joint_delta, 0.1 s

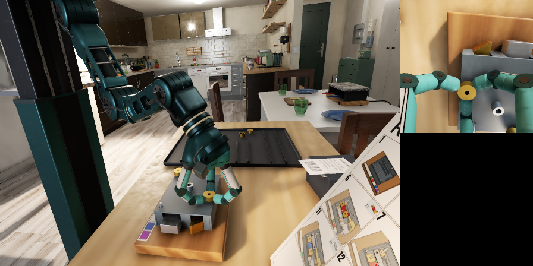R joints 29 35 74 7 -70 169, 568 -261 861, 0 -1 -100, -95 31 0, 23, tips 0 -19 134, 17 10 136, -19 11 136. Torso joints 664. Base. Camera 698 -647 1154, -32 89 -33, 95 32 -7

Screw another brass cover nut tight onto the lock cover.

R499498503499499501510t500495502i504503499m496502500
